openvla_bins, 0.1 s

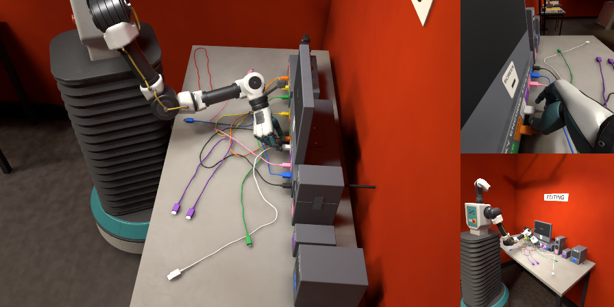R 175 -36 1454, 59 62 52, -27 75 -60, 17, tips 14 25 124, 15 71 125, 7 44 68, -10 42 59, -22 40 54. Base. Camera 1089, 0 -68 -73

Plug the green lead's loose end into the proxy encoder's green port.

121 130 120 127 133 135 46 129 128 128 128 128 128 128 127 129 128 128 128 128 128 128 128 128 128
